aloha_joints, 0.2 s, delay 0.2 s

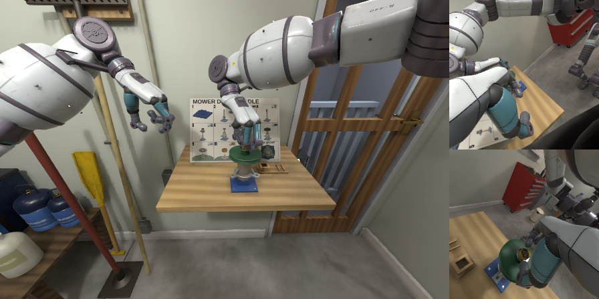R joints 159 18 -122 79 -36 112 30, 706 -90 155, -2 0 -100, -94 -34 2, 23, tips 22 28 134, 26 88 135, 9 55 85. L joints 119 44 -50 91 118 -103 -48, 697 187 219, 1 0 -100, 28 96 0, 24, tips 24 -28 133, 25 -89 135, 9 -54 93. Torso joints 283. Camera 268 -4 381, 88 -4 -47, -5 -100 0
[2.080, 0.760, -0.874, 1.597, 2.051, -1.797, -0.833, 0.20, 0.024, -0.028, 0.133, 0.025, -0.089, 0.135, 0.009, -0.054, 0.093, 2.773, 0.322, -2.138, 1.383, -0.634, 1.950, 0.518, 0.19, 0.022, 0.028, 0.134, 0.026, 0.088, 0.135, 0.009, 0.055, 0.085, 0.283]

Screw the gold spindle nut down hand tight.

[2.080, 0.760, -0.874, 1.597, 2.052, -1.797, -0.833, 0.20, 0.024, -0.027, 0.133, 0.025, -0.089, 0.135, 0.009, -0.055, 0.092, 2.776, 0.322, -2.136, 1.380, -0.632, 1.955, 0.518, 0.20, 0.023, 0.028, 0.133, 0.025, 0.089, 0.135, 0.009, 0.054, 0.092, 0.283]
